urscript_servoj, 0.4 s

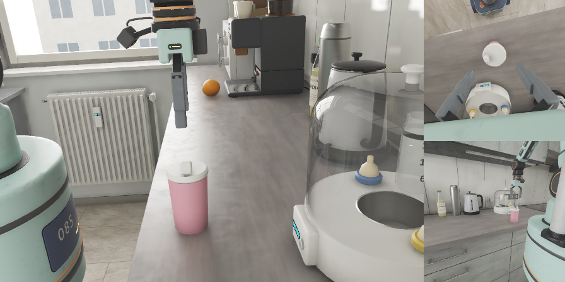R joints 26 8 23 131 -5 42 1, 396 -24 212, 0 0 -100, 0 100 0, 80. Torso joints 243. Camera 433 -591 377, 1 93 -36, 100 -3 -5
servoj([0.4458, 0.1317, 0.4048, 2.2940, -0.0789, 0.7297, 0.0149])
rq_move(0)
set_torso([0.243])

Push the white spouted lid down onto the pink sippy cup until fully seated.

halt
